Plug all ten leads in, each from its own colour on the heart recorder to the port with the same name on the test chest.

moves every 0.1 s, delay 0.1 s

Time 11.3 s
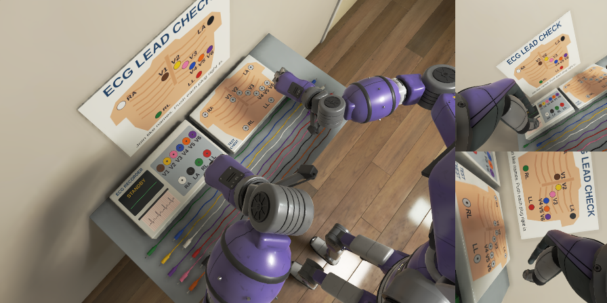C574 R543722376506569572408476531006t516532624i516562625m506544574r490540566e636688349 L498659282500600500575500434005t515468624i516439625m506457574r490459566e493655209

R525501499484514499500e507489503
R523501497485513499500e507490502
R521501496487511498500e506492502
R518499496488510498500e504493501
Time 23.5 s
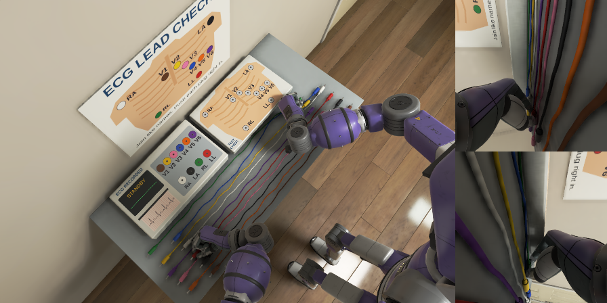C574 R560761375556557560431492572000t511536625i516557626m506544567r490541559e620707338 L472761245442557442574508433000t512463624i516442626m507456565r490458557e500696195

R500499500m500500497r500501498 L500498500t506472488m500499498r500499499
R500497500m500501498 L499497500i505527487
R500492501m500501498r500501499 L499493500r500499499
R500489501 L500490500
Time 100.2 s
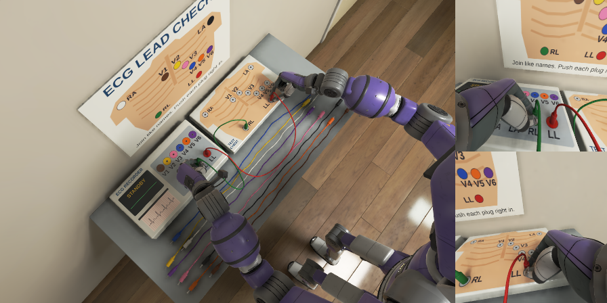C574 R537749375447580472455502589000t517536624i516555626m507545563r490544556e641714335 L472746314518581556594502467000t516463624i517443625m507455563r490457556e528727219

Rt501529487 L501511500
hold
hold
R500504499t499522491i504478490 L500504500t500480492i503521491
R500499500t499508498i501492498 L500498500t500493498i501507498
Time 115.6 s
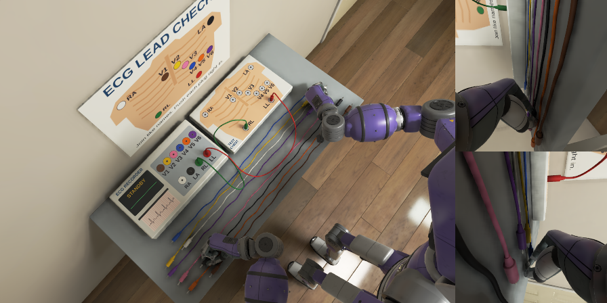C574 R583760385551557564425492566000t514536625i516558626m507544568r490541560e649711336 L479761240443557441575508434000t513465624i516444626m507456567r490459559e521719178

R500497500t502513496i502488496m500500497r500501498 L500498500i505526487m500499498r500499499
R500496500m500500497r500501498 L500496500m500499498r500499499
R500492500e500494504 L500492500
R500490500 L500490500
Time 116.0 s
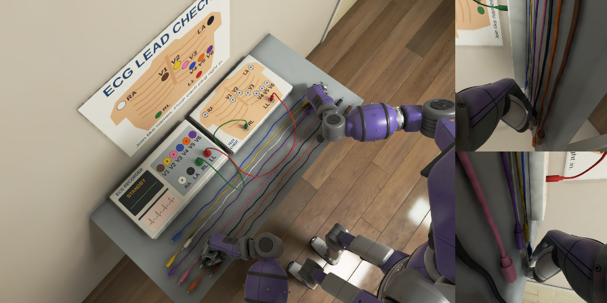C574 R583759385551557564425492566000t514536625i516558626m507544564r490543557e649710336 L479760240443557441575508434000t512465624i516444626m507455563r490458557e521719178

R500493500 L500493500
hold
R500499501
hold
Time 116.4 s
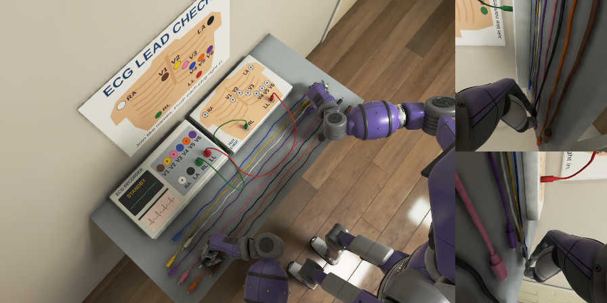C574 R583757385551557564425492566000t514536625i516558626m507544563r490543556e649709338 L479757240443557442575508434000t512465624i516445626m507455563r490457556e520718178

R500500500
L500500500
L500498500t506477492i504521491
L500495500t506480493i504519492
L500495500t505482494i503517493
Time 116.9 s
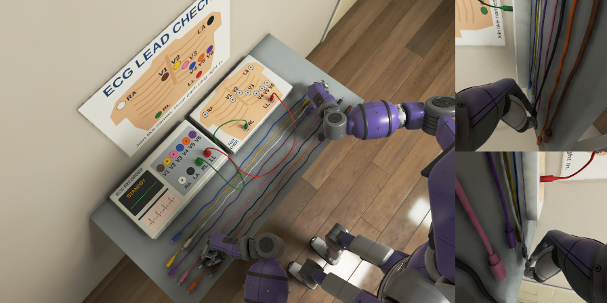C574 R583757385551557564425492566000t514536625i516558626m507544563r490543556e649708338 L479757240443557441575508434000t512465624i516445626m507455563r490457556e520718178

Lt505483495i503516494
Lt504484495i502515494
Lt504485495i502514495
hold
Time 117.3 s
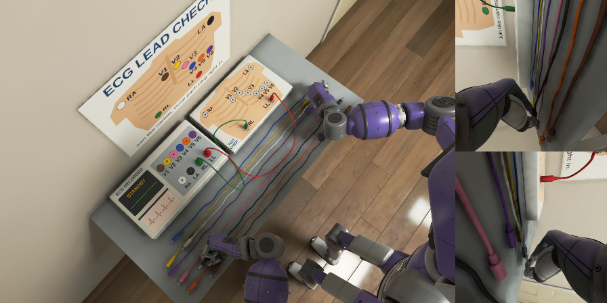C574 R583757385551557564425492566000t514536625i516558626m507544563r490543556e649708338 L479755240443557441575508434001t514465625i516444626m507455563r490457556e520718178

R499498500500501501500 L500498500501500500500t503486495i502513495e497497500
R499494500499502502500 L500494501502499499500t503487496
R493488499498503506500 L498488504505499497500
R485482497497504510500 L497481509508499495500
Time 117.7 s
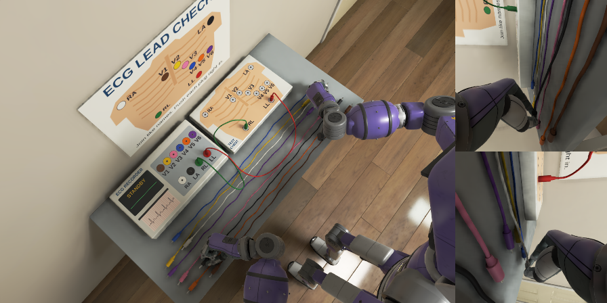C574 R582755385551559563426491567000t514536625i516558626m507544563r490543556e649708338 L479754240443559442575508435001t514465624i516444626m507455563r490457556e519717177

R476477495495506513500 L496475515511498493500
R470476494494508514500 L495475519512498492500
R466476493495508515500 L494474521513498491500
R465476493495508515500 L494474522514497491500
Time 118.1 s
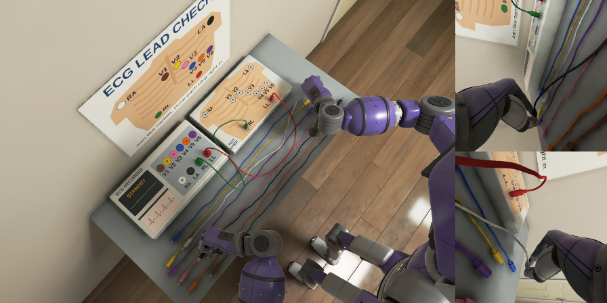C574 R573747383544571555435483574000t514536625i516558626m507544563r490543556e643709338 L478745246451572451578511438001t514465625i516444626m507455563r490457556e516716180

R465476492494508515500 L494474522514497492500e492497516
R465475492495508516500 L494474522514498492500e491496516
R465476492495508516500e468498498 L494474522514498491500e493497517
R465476492495507515500 L494475522513498491500
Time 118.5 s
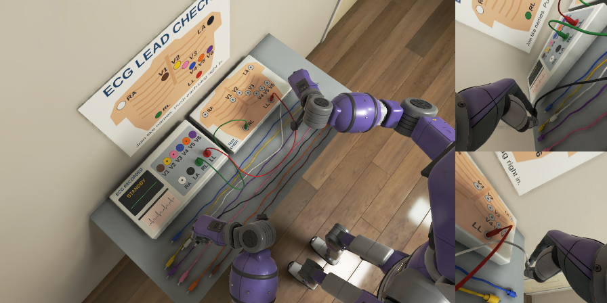C574 R557736379531584543450476583000t514536625i516558626m507544563r490543556e629711337 L476734256463586466582513444001t514465625i516444626m507455563r490457556e513715186

R465478493495507515500t502514495i502486495m500501499 L494476522513498492500
R464484492494508516500t502513496i502487496r500500499 L494482522514498492500
R463488492494508516500t502515495i502485495 L493488522514497491500
R462494491495508516500t503518494i503482493 L493494523514497491500
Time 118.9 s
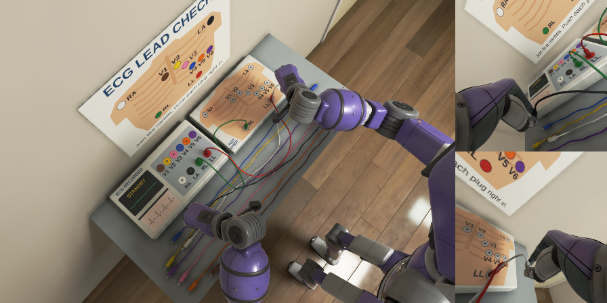C574 R541728375515593533466474590000t514537625i516558626m507545563r490543556e615710335 L474724267476596484585512449001t514465625i516444626m507455563r490457556e511714195

R461498491495508516500t503520492i504480491 L494498523514498492500t501487496i502512496
R462500491495507516500t503523491i504478490 L494500523514498492500
R463499491495508516500t503525490i503476489e474496487 L494500523514498492500
R462500491495508516500t505526489i500476488 L494500524514497492500
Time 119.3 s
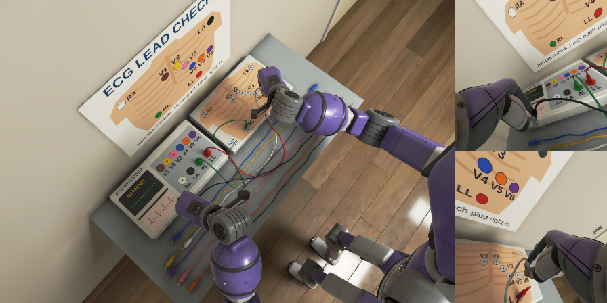C574 R523726371496597524483476596000t513537624i521557626m507545562r490543555e601710329 L471723278490599503589511455001t513465624i516443626m507455563r490457556e512716202

R461500491495508516500t509525489 L494500523514497492500
R462501491495507515500 L494500523514498492500
R461500490495507516500 L494500523514498492500
R462500490495508516500 L494501523514498492500
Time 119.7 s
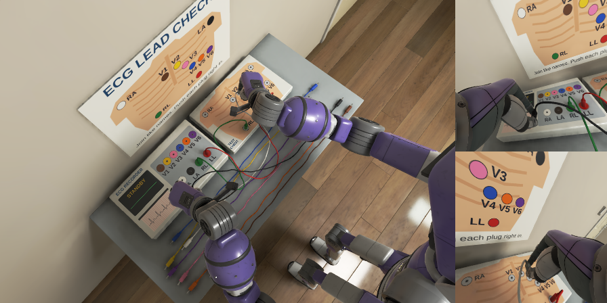C574 R505726367475595518500482598000t511538624i517556625m507545562r490543555e589707322 L469723289502597524591508460001t513465624i516443626m507455563r490457556e514718208

R464501491495508516500 L494501522513498492500
R463502491495508516500t510526489e479483489 L494502522513497492500
R468505492496506513500e482481494 L495506520512497493500
R476510494497505510500e487485494 L496511516509498495500
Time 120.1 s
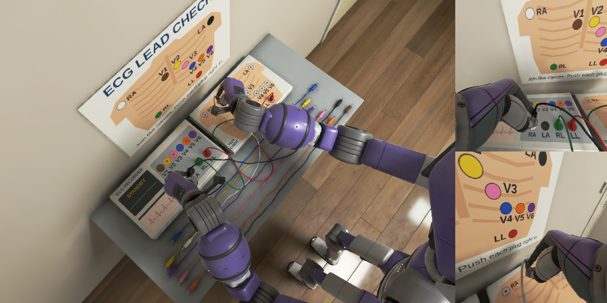C574 R488727362455588514515492598000t512537624i517556625m507545562r490543555e578701315 L467723300513589543593503465001t513465624i516443626m507455563r490457556e517720214

R484517496498504508500e491491495 L497517511507499496500
R491522498499502505500e496496497 L499522507
R495524499499501503500e497498498 L499525505502499499500
R497524499e496498497 L499524504502499499500
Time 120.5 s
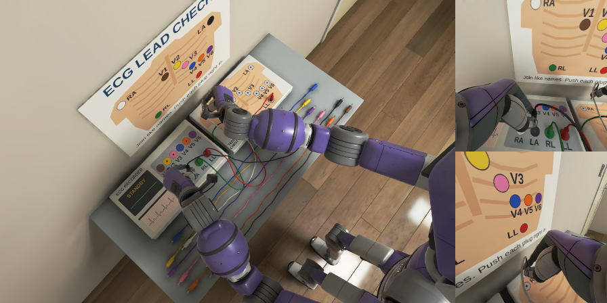C574 R479733360446583514522498598000t515537624i516557625m507545562r490543555e574697312 L466730306518583552594501466001t513465624i516443626m507455563r490457556e520722216

R497520500499500501500t505523490i503480491e496497496 L500520503
R498512500t504516494i502487495e496497496 L500513502501500500500
R499507500500501501500t503513496i499489496e498498498 L500507501
Rt504512496i496487495e499499499
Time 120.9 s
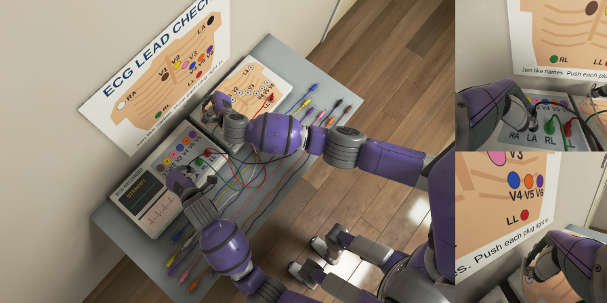C574 R478742360444582513522499597000t516537624i522557626m507545562r490543555e572695311 L465739307518582554594501467001t513465624i516443626m507455563r490457556e523725216

Ri500488495 L500501500
Rt499511496
Rt498510496i501491496
Rt497497501i499504502m499498512r500497511
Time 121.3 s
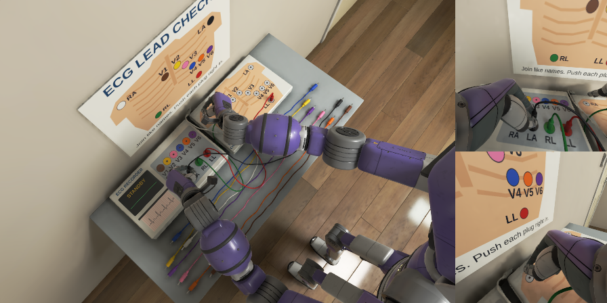C574 R478743360444582514523499597000t518542623i517552624m507545562r490543555e572695310 L465739307518582554594501467001t513465624i516443626m507455563r490457556e523725216

Rt498500502i500501502
Ri500499501
Rt499503500i500496500
Rt500507497i501492497r500501500 L500502500500500499500
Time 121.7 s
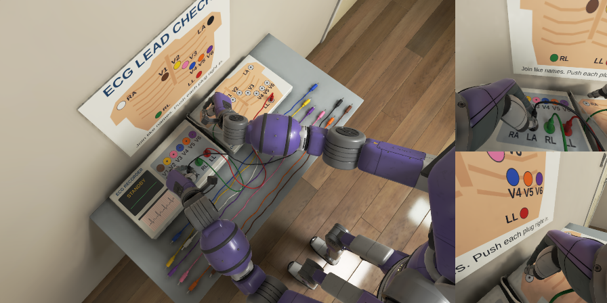C574 R478743360444582514523499597000t515541625i516554626m506543574r490540566e572695310 L465739307518582554594501467001t513465624i516443626m507455563r490457556e523725216

Rt501517493i503483493m501500497r500500497 L499504500499500498500
Rt502515494i503485494 L499506501499500497500
Rt501506498i501495498m500500497r500500497 L499507501
Rt501503499i501497499m500500497r500500497 L499508500500500499500
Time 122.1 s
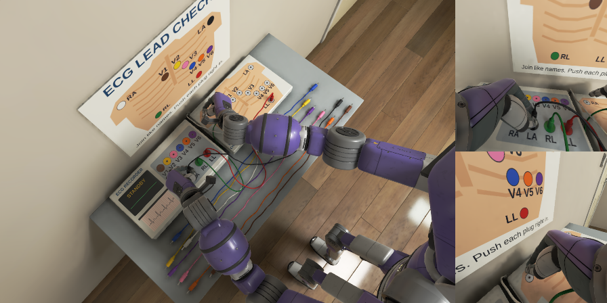C574 R478743360444582514523499597000t515543624i517552625m506543572r490540564e572695310 L465741307521582553594498467001t513465624i516443626m507455563r490457556e523724216

Rt500503499i500497499m500500497r500500497 L500507499
Rm500500497r500501498 L500506499
L500506500
L501505500
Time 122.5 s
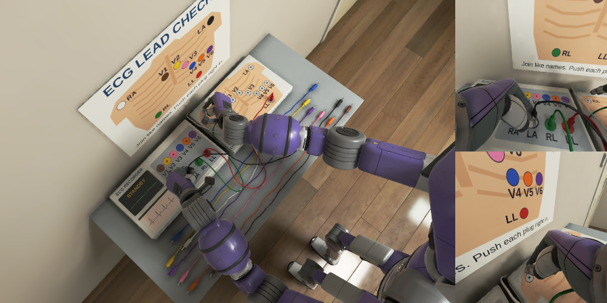C574 R478743360444582514523499597000t515542624i517553626m506543568r490541560e572695310 L465743307521582554594497467001t513465624i516444626m507455563r490457556e523725216

hold
Ri500497499
hold
Lt502486495i502513495
Rm500500501 Lt504478492i504521491m500500501
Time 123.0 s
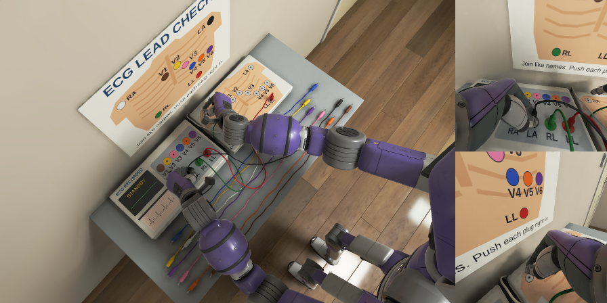C574 R478743360444582514523499597000t515542624i517553626m506543568r490541560e572695310 L465744307521582554594497467001t513465624i516444626m507455563r490457556e523725216

Rt501503499 L500504500t505470486i506529485
Ri501497499 Li506529485
L501505500
Rt500503498 Lm500500499
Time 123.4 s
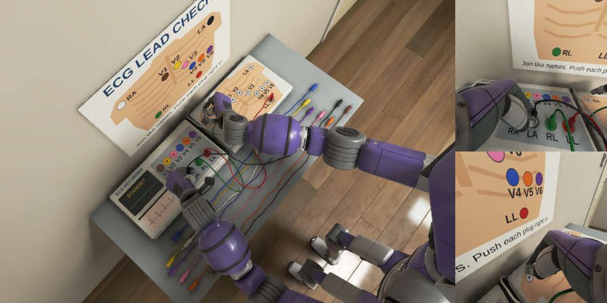C574 R478743360444582514523499597000t515542624i517553626m506543568r490541560e572695310 L465744307521582554594497467000t514464624i516444626m507455564r490457556e523725216

L501505500
L501506499
Rt500503499 L501508499
L501510499
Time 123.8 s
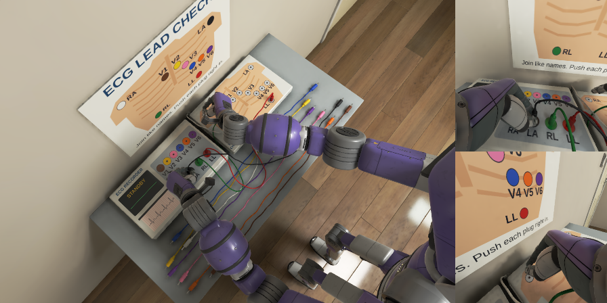C574 R478743360444582514523499597000t515541623i517553626m506543568r490541560e572695310 L465745307521581554594498467000t514464624i516444626m507455563r490457556e523725216

L502513499
L502514499
L502514499498500499500
hold
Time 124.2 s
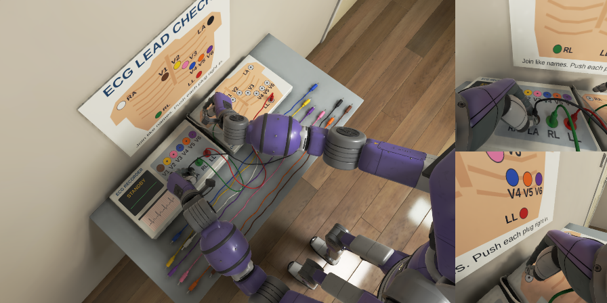C574 R478743360444582514523499597000t515541623i517553625m506543568r490541560e572695310 L465746307521581554594498467000t515464624i516444626m507455563r490457556e524726216

hold
Ri500497499
R499500500499500501500 Lt502471487
R497500498496501503500t500498500i499502500m500500502r500500502
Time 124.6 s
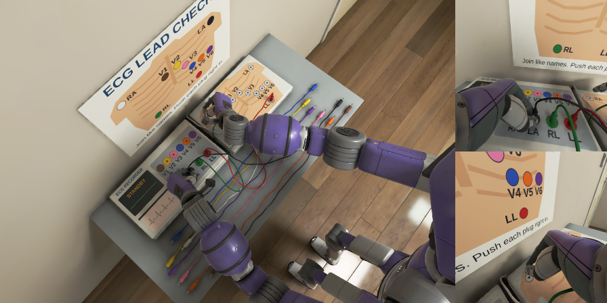C574 R478743360444582514523500597000t515541623i517553625m506543568r490541560e572695310 L465746307521581554594498467000t515464624i516444626m507455563r490457556e524726216

R496501496493501505500t500492500i499508500m500500504r500499504e502498506
R494502493489501508500t500489500i499511500m500500505r500499505e505498510
R493502491486502510500r500499504e506499511
R492502490485502511500t500495501m500500502e506499510
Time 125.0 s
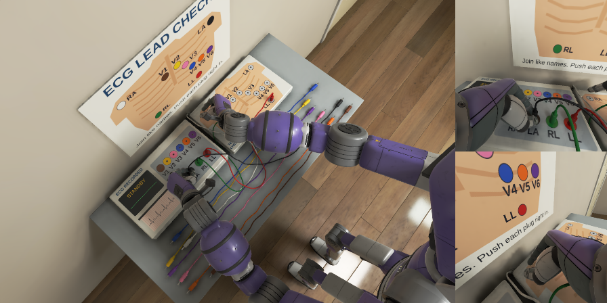C574 R476743357436577504524515596004t515533624i516561625m506543573r490540565e573695313 L465746307521581554594498467000t515464624i516444626m507455563r490457556e524726216

R493502490485502511500e506500509
R493503491485502510500e506502506
R494506491487501509500e504505502
R496509492491501506500e503507499
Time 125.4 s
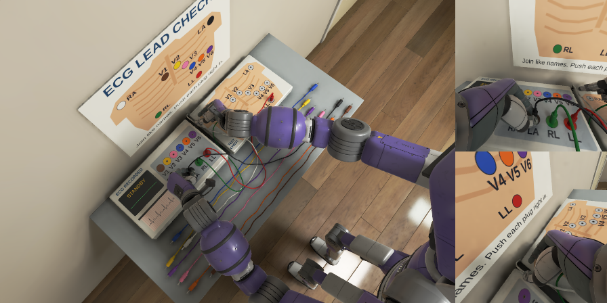C574 R473744352425565491523539589009t515530624i516564625m506543574r490540566e575695316 L465746307521581554594498467000t515463624i516444626m507455563r490457556e524726216

R497510494495501504500t500501500e501505498
R498512494497500502500e500504497 L502510499
R498509496e499501498
R498507497e498499499
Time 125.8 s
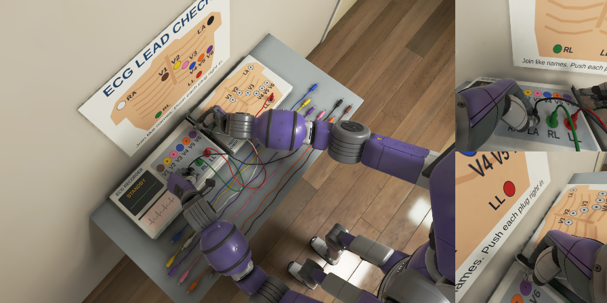C574 R472748349421560487521547586008t515530625i516564625m506543574r490540566e576697315 L465746307521581554594498467000t514463624i516444626m507455563r490457556e524726216

R499504499e499499499
Re500499500
hold
R499501500
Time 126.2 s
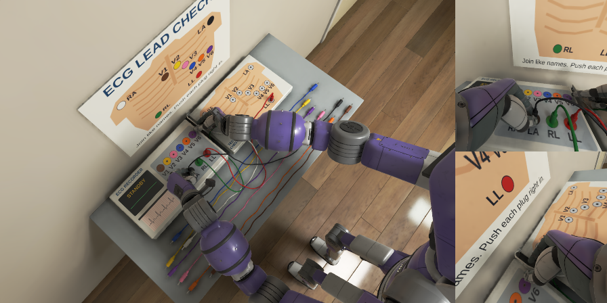C574 R471749348421560487521547586008t515531625i516564625m506543574r490540566e576697315 L465747307521581554594498467000t514463624i516444626m507455563r490457556e524726216

Ri499500500
Ri499499500
hold
Ri500499500
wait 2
R499501501
hold
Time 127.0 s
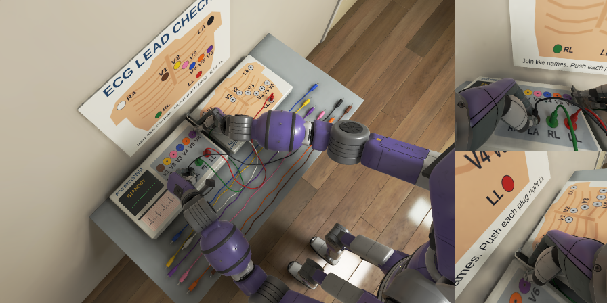C574 R471749348421560487521547586007t515531625i515563625m506543574r490540566e575697315 L465747307521581554594498467000t514463624i516444626m507455563r490457556e524726216

hold
Rt500501500i500499500
Rt500505500i500495500
Rt500505500 Lt502472488i506530485
Rt500505500i501495500
Rt500505500i501494500
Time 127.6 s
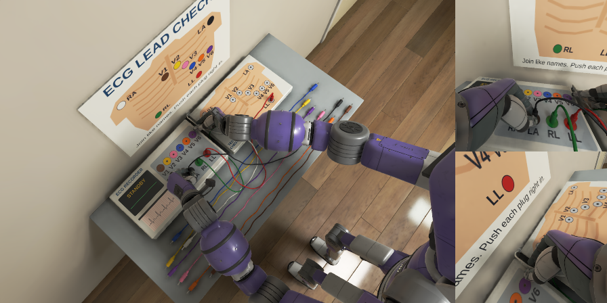C574 R471749348421560487521547586002t515534625i516559626m506543574r490540566e575697314 L465747307521581554594498467000t514463624i516444626m507455563r490457556e524726216

Rt500505500i501495500
Rt500505500i500494500
Rt500505500i501494499
Rt500507500i501494499
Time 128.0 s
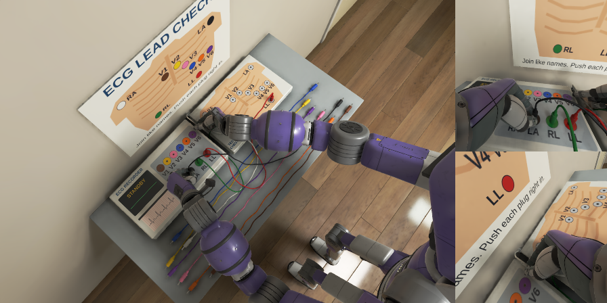C574 R471749348421560487521547586000t515539625i516554626m506543574r490540566e575697315 L465746307521581554594498467000t513463624i516444626m507455563r490457556e524726216

Rt500507499i501494498
Ri500497499
Rt500510497i501491497m500500499r500500499
Rt501512497i502491497m500500497r500500497
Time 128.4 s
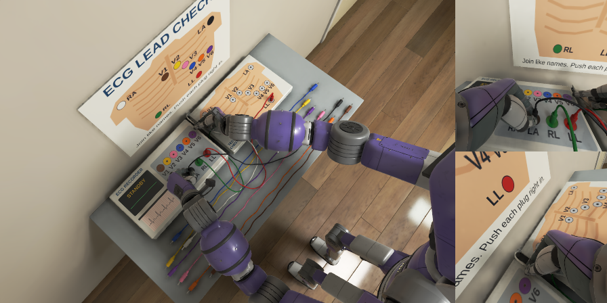C574 R471749348421560487521547586000t515540626i517551626m506543574r490540566e575697315 L465746307521581554594498467000t513463624i516444626m507455563r490457556e524726216

Ri502490497
Rt501514496i502489496m500500497r500500497
Rt500515495i501488495m500500497r500500497
Rt501516495i502486495m500500497
Rt501517494i503485494m500500497r500500497
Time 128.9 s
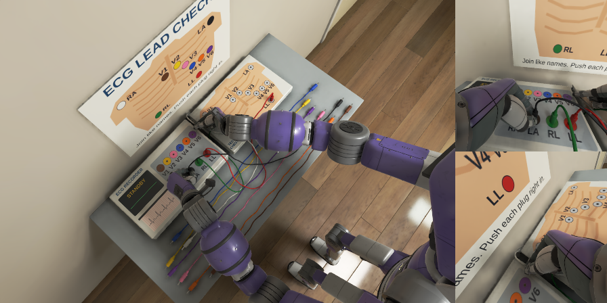C574 R471749348421560487521547586000t515541626i517552626m506543570r490540562e575697315 L465747307521581554594498467000t513463624i516444626m507455563r490457556e524726216

R499501501m500500497r500501497
R499498501i500485494m500500497 Lt507476489i506528485
R499493501i497486494m500500497r500501498 Lt506485493i504522489
R498489502t500512496i498489496m500500497r500501498e500492506 Lt504508504i500498501m500501504r500501503
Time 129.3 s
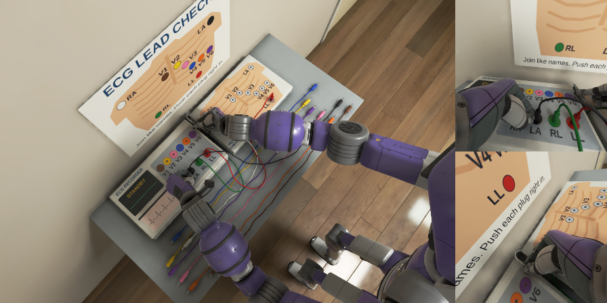C574 R471749348421560487521547586000t516541626i521551626m506544566r490541558e575697315 L464747306521582554595498468000t511454621i517448625m507455563r490457556e524726215

R497487502t502511497i501491497m500501499r500501499 Lt504503504m500501512r500503510
R498487503m500501501r500501501
R499487503 L504507503t504503501i501506498r500501506
R498486503m500500502r500500502 Lt504498499i501513496m499500500r500499500
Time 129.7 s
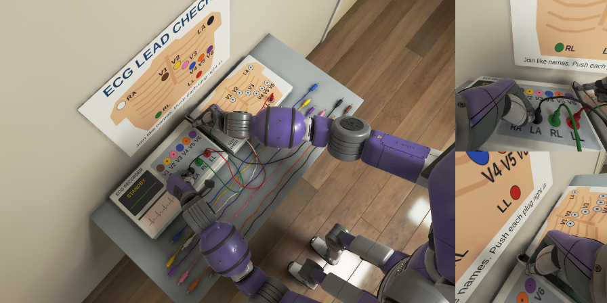C574 R470743349421560487522547586000t513540626i517551626m506544564r490542557e575694317 L465747306521582554595498468000t512453623i516443626m507457573r490460564e524726215

R497487502 Lt504497498i502515495m500500497r500499498
R497487502 Lt504499500i501511497r500500497
R498486502m500500501 Lm500500498r500500498
R499484502
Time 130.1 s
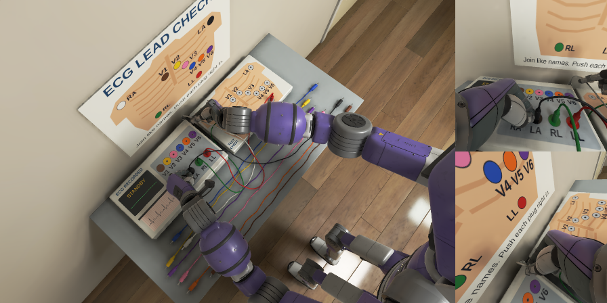C574 R469737350421560487522547586000t513540626i517552626m506544566r490542559e575691318 L465747306521582553595498467000t512454622i516446626m506456572r490459564e524726215

R500483501 Lm500500499
R501482500
R501481500
R501481500
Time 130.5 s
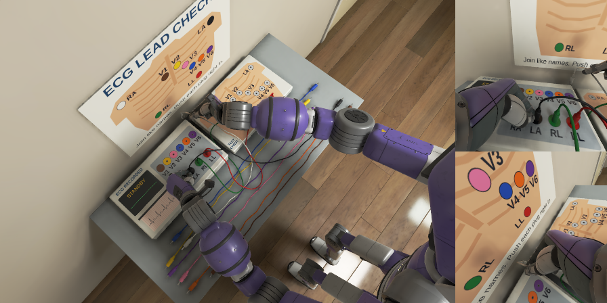C574 R469729350421560487522547586000t513540626i517552626m506544567r490542559e576689320 L464747306521582554595498467000t511454622i516446626m506456570r490459563e524726215

R501480499
R501482499e502491506
R501486500
R501491500
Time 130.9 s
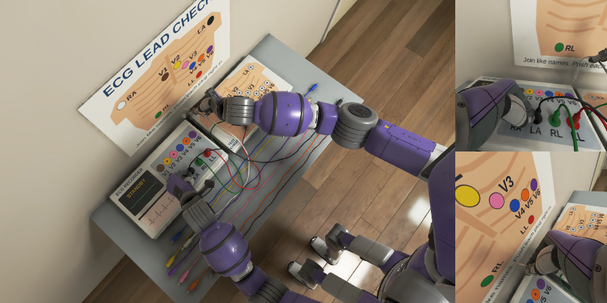C574 R470721349421560487522547586000t513540626i517552626m506544567r490542559e576686323 L464747306521582554595498467000t511454622i516446626m506456570r490459563e524726215

R500496501
hold
hold
R500501500
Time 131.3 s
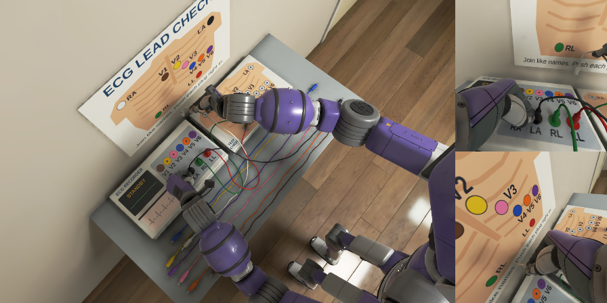C574 R470718349421560487522547586000t513540626i517552626m506544567r490542559e577685324 L464747306520582554595498467000t511454622i516446626m506456570r490459563e524726215

hold
hold
hold
hold
L502503502
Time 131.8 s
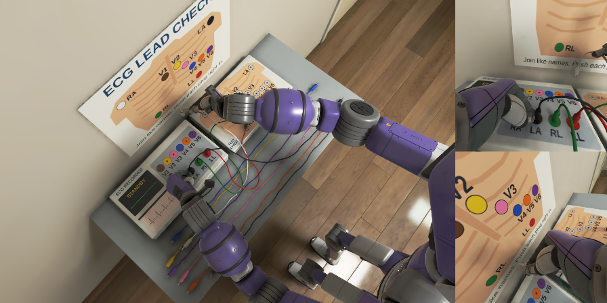C574 R470718349421560487521547586000t513540626i517552626m506544567r490542559e577685324 L464747306520582554595498467000t511454622i516446626m506456570r490459563e524726215

L500499500t504503501i501504498m500500501r500500501
R500500501 L500498500t504510502i500497499m500500503r500500502
R501498500 Lt503512502i499491500m500500504r500500503
R501498499 L500499499t503511501i499492500
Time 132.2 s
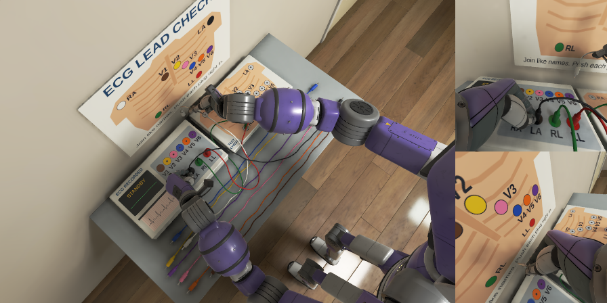C574 R470718349421560487522547586000t513540626i517552626m506544567r490542559e577685324 L464747306521582553594497467000t513460623i516445625m506456572r490459564e523726215

R502498498 L499499497t502508500
R504497496500501499500 L497495493t501503500
R508495494499502498500 L496491490t500500501
R513494492499503498500 L496488487499500501500t500499500
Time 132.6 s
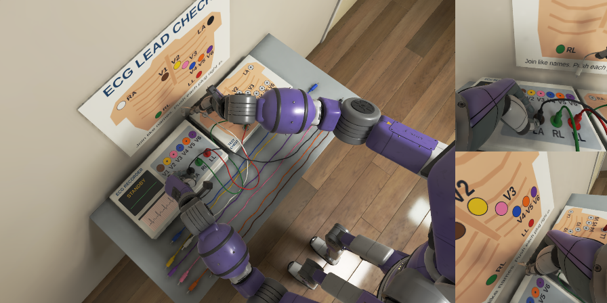C574 R472716348422561487523547585000t513540626i517552626m506544567r490542559e578685325 L464745304521582553594497467007t515470624i516438626m506456574r490459566e523725214

R518495492498503497500 L496487486497501502500
R526497493498504496500 L498487486494501503500
R534499494497504495500t503513496i502489496m500500499e521506518 L500488486492502505500
R539501496497505495500t503514496i502488496m500500498r500500499e525506519 L502490487490502507500
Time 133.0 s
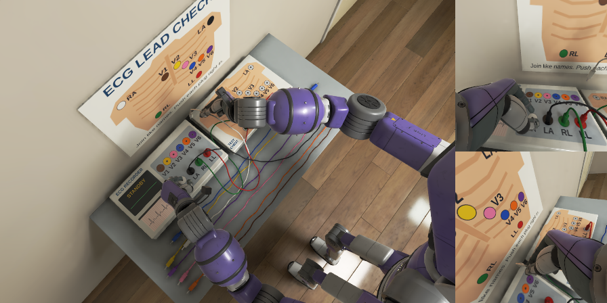C574 R481714345424564490530548583000t513540626i517552626m506544567r490542559e582687329 L462739297519586548594498466006t515468624i516438626m506456574r490459566e521724211

R542502496497505495500t503515495i502487495m500500497r500501498e525507516 L503491488488502508500
R544502496497505494500t503516495i503486495e526507515 L503491488488503508500
R544503496497506494500t503518494i503485494m500501498r500501498e525507514 L503492487488503507500
R543503496496506494500 L503492487488502507500
